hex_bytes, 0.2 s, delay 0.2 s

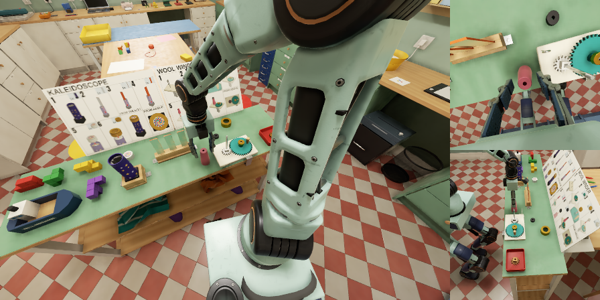R -90 504 378, 0 100 0, 91 0 42, 58. Camera 1352, 0 80 60, 100 0 0

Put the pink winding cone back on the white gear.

80080080080080080093B
